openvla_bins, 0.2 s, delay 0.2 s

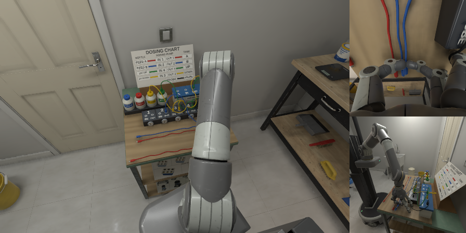R 271 21 1119, 7 63 77, -13 -76 63, 0, tips 0 -16 158, 30 108 169, 0 5 161, -30 103 172. Base. Head -28 50. Camera 1664, 0 -64 -77

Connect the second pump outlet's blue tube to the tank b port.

127 126 126 128 128 128 0 128 129 127 128 125 129 128 127 127 128 127 128 128 128 128 128 128
